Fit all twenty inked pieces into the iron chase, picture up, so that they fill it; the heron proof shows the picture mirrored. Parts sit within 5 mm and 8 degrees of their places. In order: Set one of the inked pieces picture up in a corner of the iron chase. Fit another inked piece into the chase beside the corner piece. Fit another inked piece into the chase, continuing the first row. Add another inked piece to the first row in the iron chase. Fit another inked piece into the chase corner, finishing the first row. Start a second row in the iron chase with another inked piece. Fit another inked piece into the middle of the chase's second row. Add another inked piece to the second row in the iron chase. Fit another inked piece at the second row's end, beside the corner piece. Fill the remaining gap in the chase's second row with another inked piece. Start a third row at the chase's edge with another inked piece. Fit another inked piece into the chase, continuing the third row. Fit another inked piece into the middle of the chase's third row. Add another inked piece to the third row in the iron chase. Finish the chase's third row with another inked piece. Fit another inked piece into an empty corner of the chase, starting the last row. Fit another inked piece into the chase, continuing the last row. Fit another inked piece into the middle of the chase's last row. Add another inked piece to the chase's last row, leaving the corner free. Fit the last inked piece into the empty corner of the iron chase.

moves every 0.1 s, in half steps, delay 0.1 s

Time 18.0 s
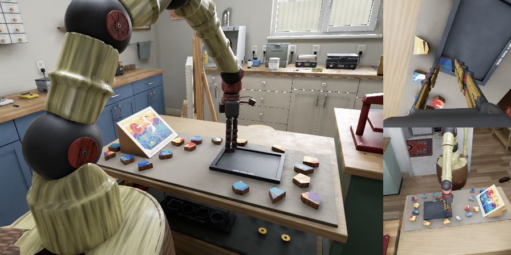C522 R534611472500600500495500400045e485476405

R567494455500522500500
R585498440500528500500
R594498432500532500500
R600496430500532500500
R601496431500534500500
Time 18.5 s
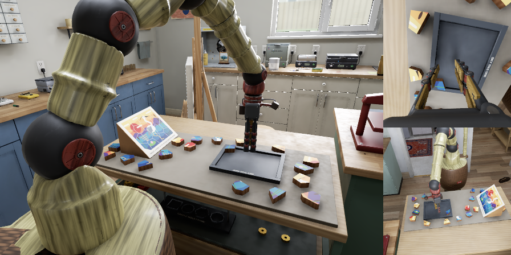C522 R553611460499600500474500403045e493477400

R602496429499534497500
R602496429499534497500
R601496428499534497500
R600496430500532500500
R590498436500530500500
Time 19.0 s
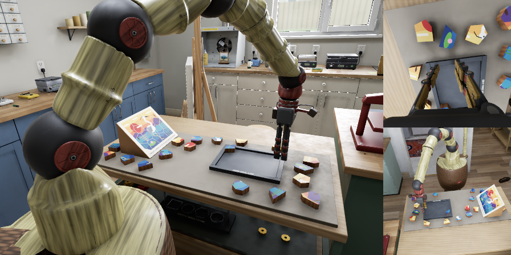C522 R582611441499600500445500417045e509484391

R578500448499526497500
R554504462499518497500
R534504476499512497500
R515504486
R504502493
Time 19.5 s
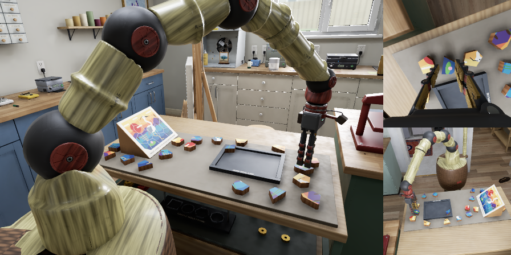C522 R595613432499600500433500426045e516489387

R499500497
hold
hold
hold
R494498499500504500504
R492502498500506500500
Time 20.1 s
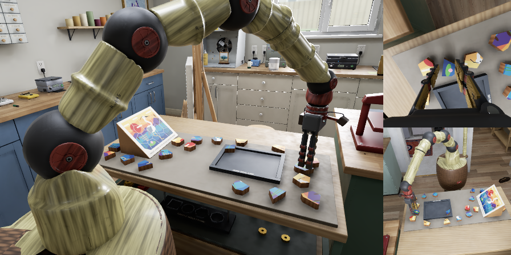C522 R596614432500600500433500426045e516489387

R492504498500508500500
R492502498500508500500
R491502500500508500500
R492504498500506500500
R495510497500504500500
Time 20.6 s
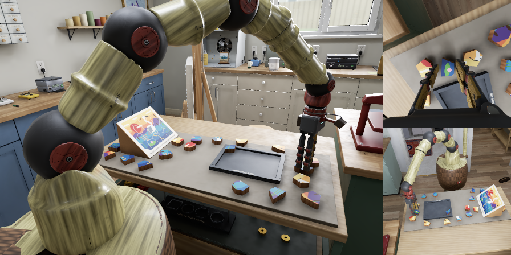C522 R594615432500600500428500431049e516490387

R497516498
R498514499
R498506499
hold
R497498498501500498480
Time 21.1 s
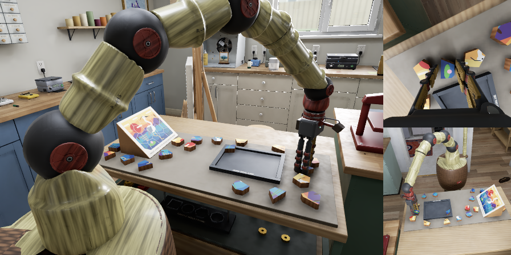C522 R594619432499600500427499432049e517491388

hold
hold
hold
hold
hold
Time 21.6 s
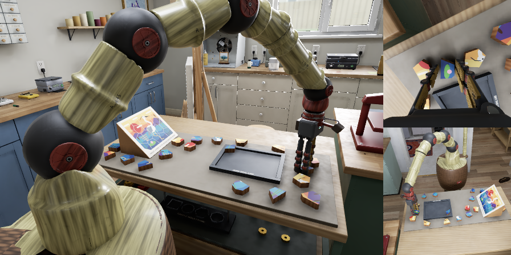C522 R594619432500600500427500431041e517491388

hold
hold
hold
hold
hold
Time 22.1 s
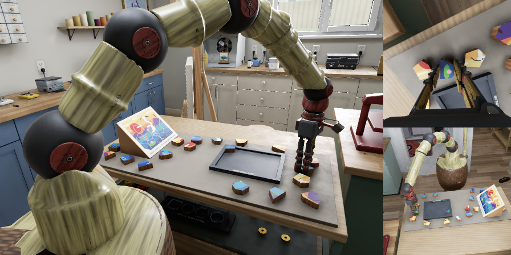C522 R594619432500600500427500431038e517491388

hold
R493484501
R488472505500498500500
R471456518500492500500
R453450533500486500500
R429454552500480500500
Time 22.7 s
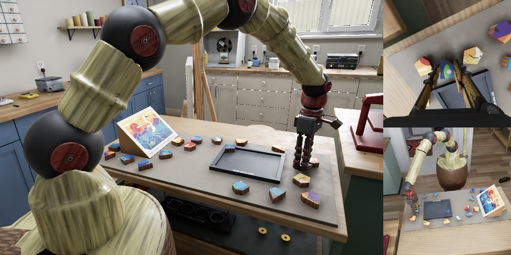C522 R592615433500600500429500430037e514488388

R412464565499476502500
R400480574499472502500
R397490579500472500500
R394496580502470501500
R398496578502472501500
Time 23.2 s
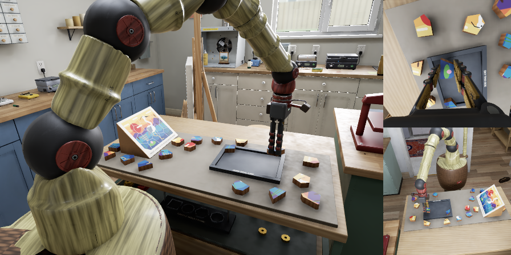C522 R568608452501600499447500415037e499479397

R406498568501474503500
R420498560502478501500
R441500542502482501500
R462502527502488501500
R481504510
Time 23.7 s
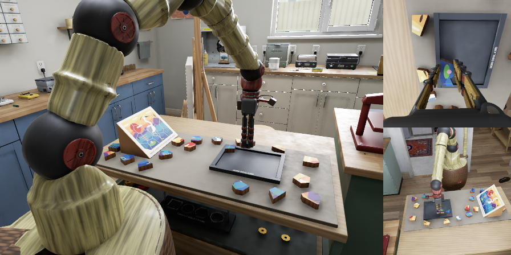C522 R548609467500600500465500406037e491478403

R492502502
R497500498500500500500
hold
hold
hold
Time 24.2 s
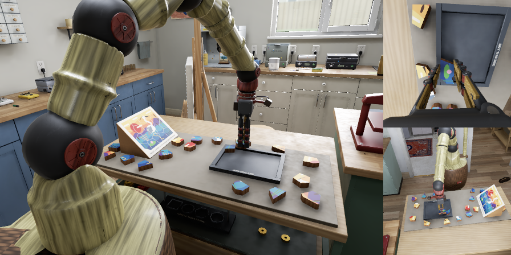C522 R547610468500600500466500406037e490478404

R498498499
R498504499
R498508499
R497508498
R497506498
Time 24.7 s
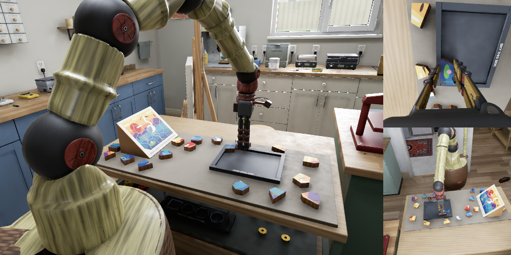C522 R547612469500600500466500406037e491479404

R494508499
R494508499
R496508500
R497506498
R498506499
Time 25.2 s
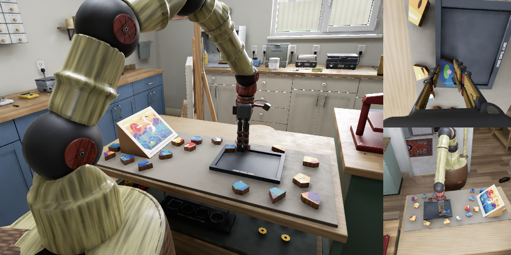C522 R546614469500600500466500406037e491480405

R498506499
R498508499
R497508498
R497504498
hold
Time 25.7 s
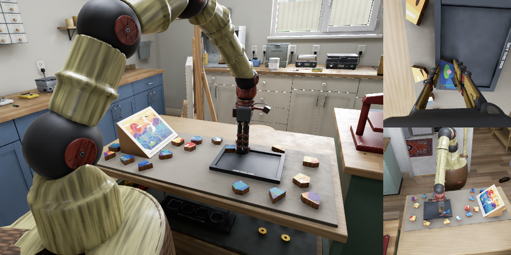C522 R546617469500600500466500406037e492482406

hold
hold
R498498499500500500510
R498498499500500500509
hold
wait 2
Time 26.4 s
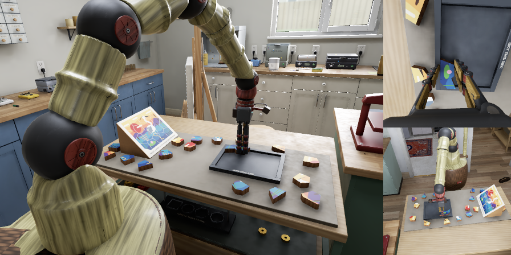C522 R546617469500600500466500406047e492482406

R498494496
hold
hold
hold
R498490499
R498484499500500500510
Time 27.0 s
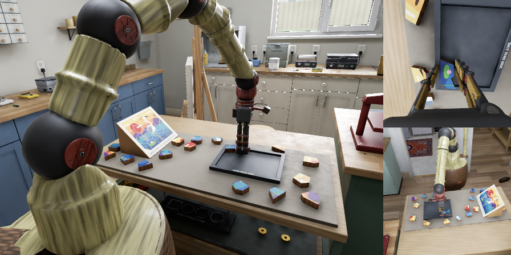C522 R546617469500600500466500406047e492482406

R497474498
R493472496500502500500
R484472491500506500500
R469478485500512500500
R442486472500524500500
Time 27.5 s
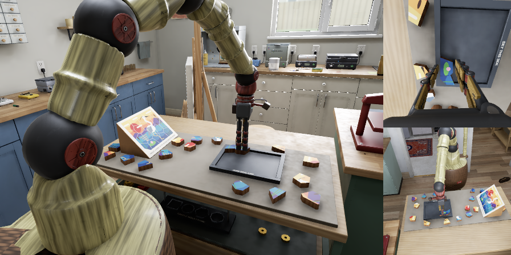C522 R545612468500600500463500407054e489477403

R416492461500534500500
R394494456500546500500
R378496456500552500500
R370498458499556502500
R366498460499556502500
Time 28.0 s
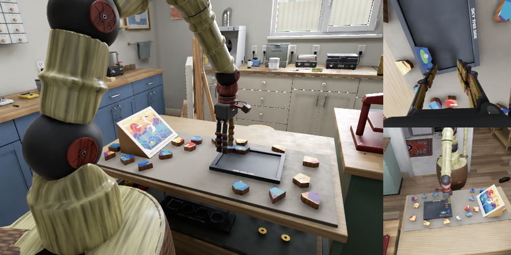C522 R521611459501600500433501426057e475466396

R367496468499556502500
R364496473499558502500
R363496482501558503500
R361498485501558503500
R362498492501558503500
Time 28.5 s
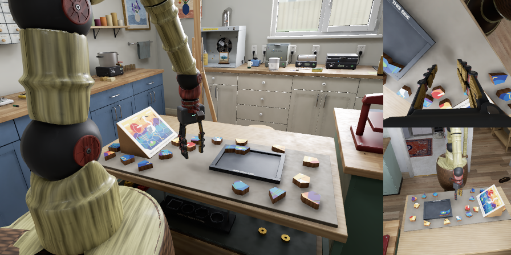C522 R490611452501600500407501463057e461460392

R362498500499558502500
R363496507500558504500
R363496514500556504500
R365496519500556504500
R369498524501554503500
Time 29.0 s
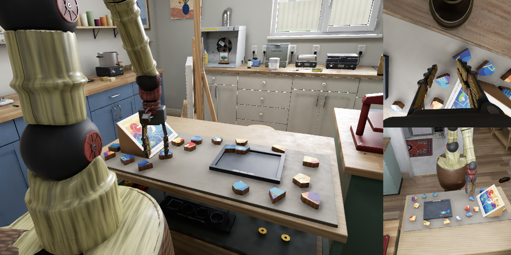C522 R453611453501600500401501517057e442457391

R381498527501550503500
R397500527501542503500
R425502522500530504500
R453506514500520504500
R478506506501510503500
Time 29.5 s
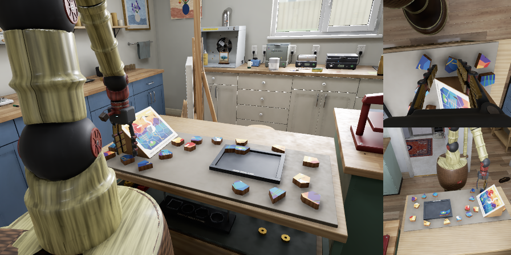C522 R428611459502600499413502549057e433459394

R494504503
hold
hold
R501498498
hold
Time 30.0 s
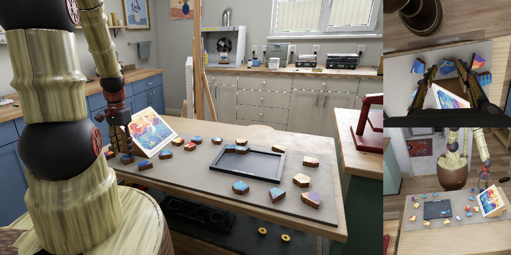C522 R425613460501600500415501553057e431460396

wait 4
R504498498
hold
hold
hold
R503504499
R503514502
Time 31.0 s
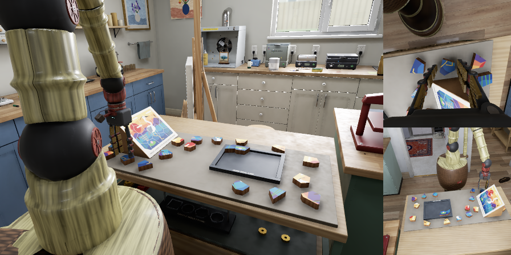C522 R426613460500600500415501553057e431460396

R502520501
R503516499
R502510497
R502504497
hold
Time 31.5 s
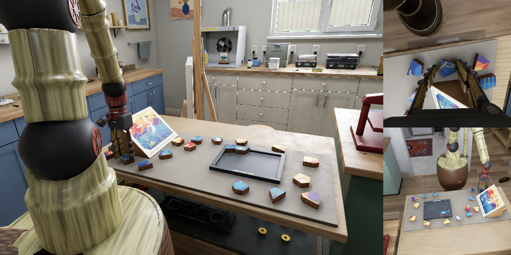C522 R426618460500600499415501553057e431462399

hold
R501496498500502500479
hold
hold
hold
hold
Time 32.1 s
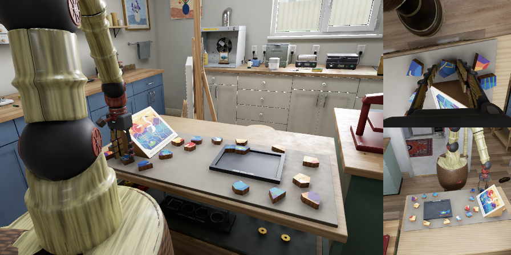C522 R426618460501600499416501554054e431463399

hold
hold
hold
hold
hold
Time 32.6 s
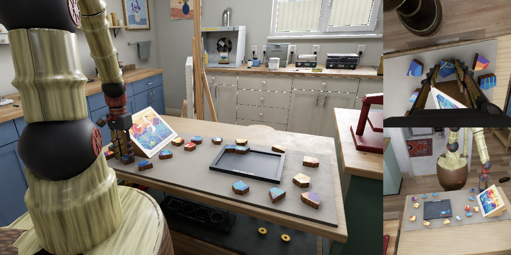C522 R426618460501600499416501554045e431463399

hold
hold
R506486497502498501500
R516474493502496501500
R536458486500494500500
R557450477500490500500
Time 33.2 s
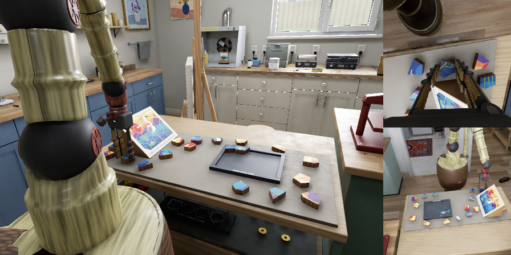C522 R427615460500600500415500552045e433460396

R586454471500484500500
R609466466498480499500
R626482464498476499500
R633492468499476497500
R636498472499474497500
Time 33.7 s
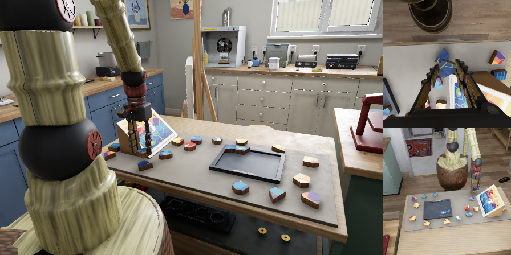C522 R452607452499600500408499538045e445455387

R638498475499474497500
R639500483499474497500
R639500487499474497500
R639498494500474496500
R641498500500474496500
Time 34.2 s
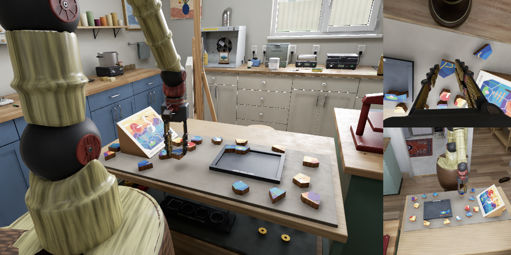C522 R486607448498600500401498516045e460457387

R638496508499474497500
R638498512499472497500
R637498518499472497500
R637498523499474497500
R633498530499476497500
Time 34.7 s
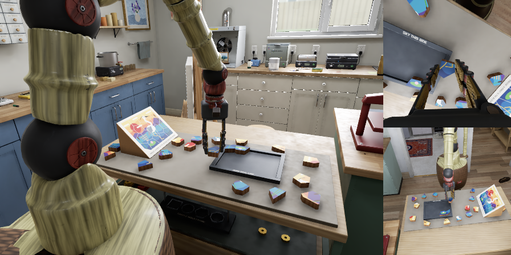C522 R521607451498600500400498493045e477465392

R631498533500476496500
R616500534502476497500
R599500531502480497500
R570502526502486497500
R546502517499490497500
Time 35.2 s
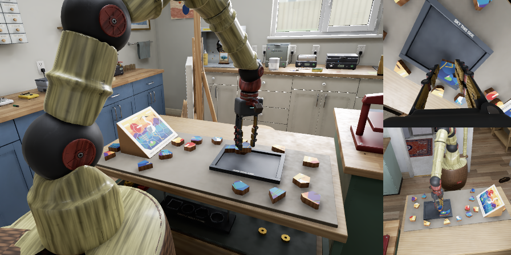C522 R550608459499600500403499474045e492476398

R520502509
R505502503
hold
hold
R498498499
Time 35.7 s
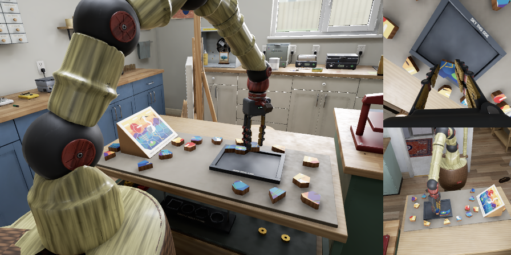C522 R554609461500600499404500471045e494478400

R498498499
hold
hold
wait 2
R497496498
R494496499
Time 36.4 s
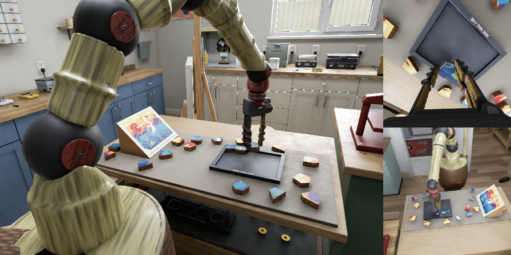C522 R555609461500600499404499471045e494478400

hold
hold
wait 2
R497500498
R495504497
R495508497
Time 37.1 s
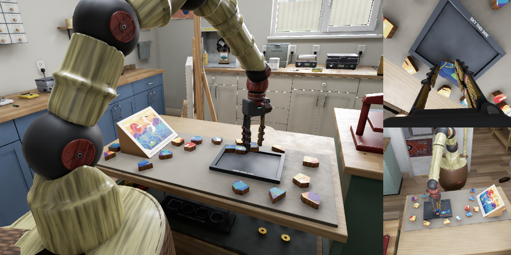C522 R554609461500600499404499471045e494478400

R497508498
R497508498
R496508500
R495508501
R495506501
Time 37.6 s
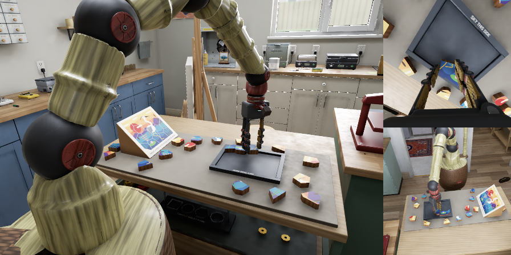C522 R553612461500600499404499471045e494479401

R497504498
R498504499
R499504497
hold
hold
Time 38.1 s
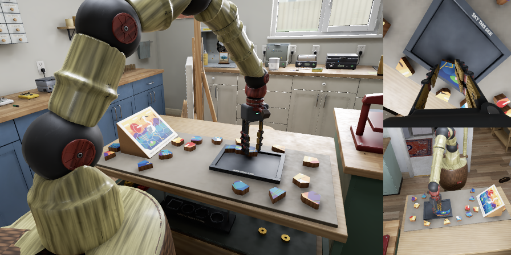C522 R553615461500600499404499471045e495480401

R498496499
hold
R498496499500500500515
hold
hold
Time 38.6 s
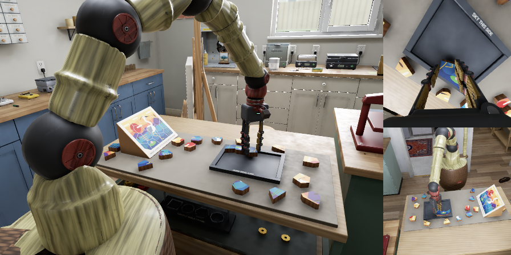C522 R553615461499600499404499471046e495481401

hold
hold
hold
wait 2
R497490498501500498488
R494482499
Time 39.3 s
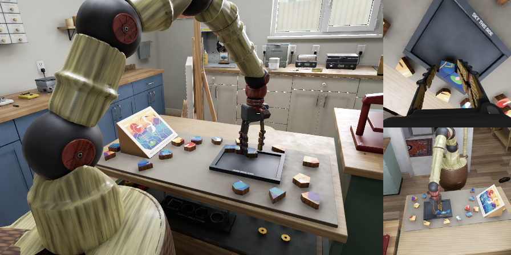C522 R553615461499600499404499471060e495481401

R481478496500504500500
R465480494500510500500
R439486490500518500500
R413490487500526500500
R387496484500532500500
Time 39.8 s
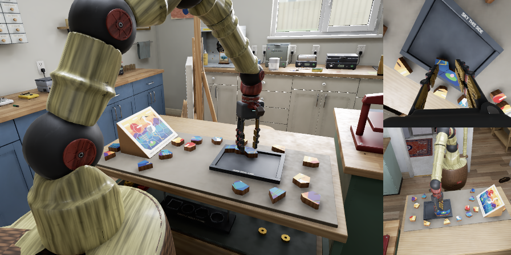C522 R545611460500600499402500480048e487474399

R372496482500536500500
R364496480501538503500
R364496480501540503500
R364498480501540503500
R365498483499540502500
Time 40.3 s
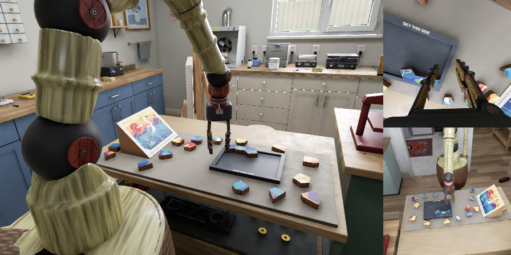C522 R513611456501600500401501512048e470464395

R363496482499540502500
R363496482499538502500
R364496480501538503500
R366498481501540503500
R366498481501540503500
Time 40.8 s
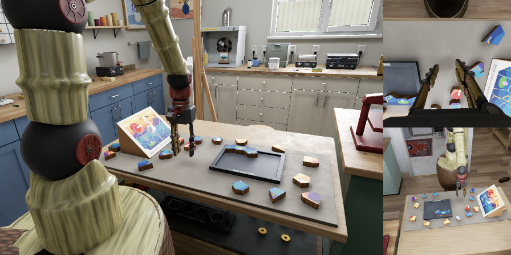C522 R479611452501600500411501545048e453458390

R368498482501538503500
R380498484501534503500
R398500485500530504500
R425504490500522504500
R453506494500514504500
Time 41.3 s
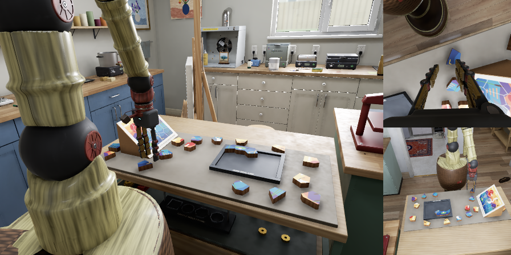C522 R449611448501600500428501570048e441456387

R477506496499508502500
R492504498
hold
hold
hold
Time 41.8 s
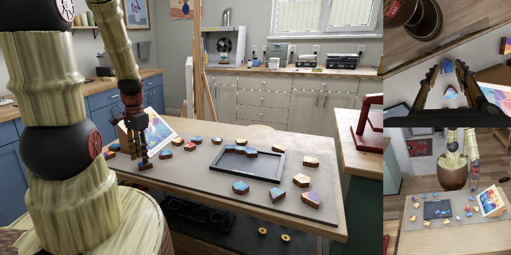C522 R444613447501600499432501573048e440457388

hold
R503498499
R505498499
R505498499
hold
hold
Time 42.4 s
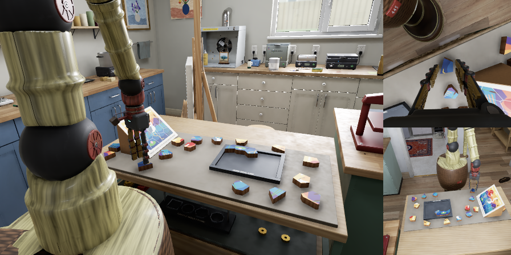C522 R445613447500600499432501573048e440457388

R501506498
R503514499
R503522499
R503522499
R502516497
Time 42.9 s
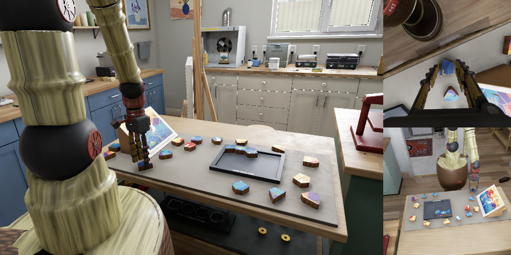C522 R445617448500600499432501573048e440459392

R502506497
hold
hold
R501496498502500501479
hold
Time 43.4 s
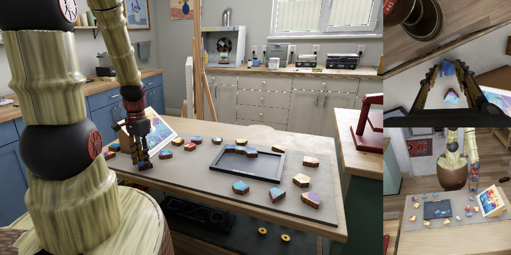C522 R445618447500600500432501573048e441459392

hold
R501498498
hold
hold
hold
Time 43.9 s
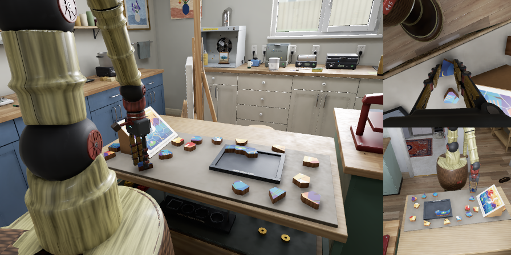C522 R445618448500600500432500573036e441459392

hold
hold
hold
R505486499500496500500
R514474499500492500500
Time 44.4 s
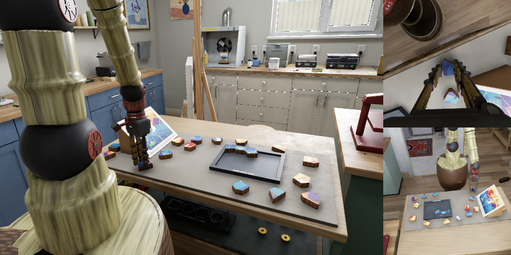C522 R445618447500600500431500572036e441459392

R537458503500482500500
R563452503500468500500
R595456508500452500500
R619466510498438499500
R633480514499430497500
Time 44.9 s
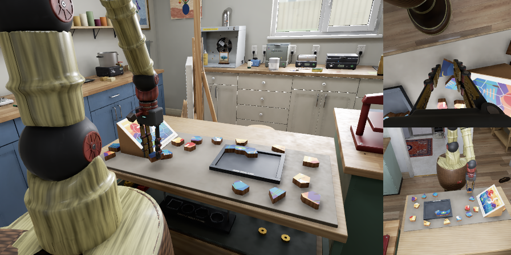C522 R463608449499600500412499547036e448456387

R639490515499426497500
R642498514499424497500
R644500513499424497500
R643498515502424497500
R642498514502424497500
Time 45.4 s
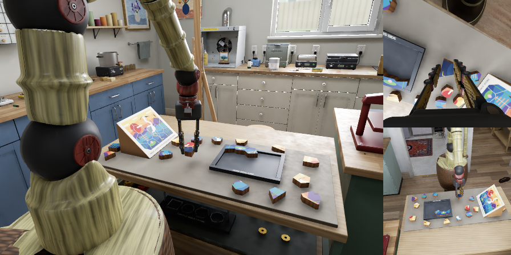C522 R498607453498600499401498484036e464460391

R642498514502422497500
R642498514500422496500
R642498514500424496500
R639498515499424497500
R639498515501424498500
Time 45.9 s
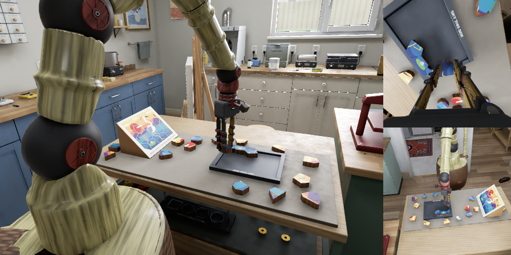C522 R533608457499600499432498426036e482469396

R636498516502426497500
R624498513502432497500
R606500512502440497500
R576502509501456498500
R548504504499472497500
